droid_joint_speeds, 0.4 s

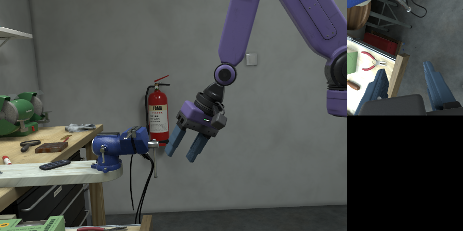R joints 25 -55 25 139 -2 -15 51, 433 123 938, 45 27 -85, -24 -88 -40, 54. Camera -80 634 1135, 71 -69 -14, -70 -72 -5

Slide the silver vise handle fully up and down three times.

[0.44, -0.16, 0.60, -0.03, -0.35, -1.00, -0.47, 0.43]
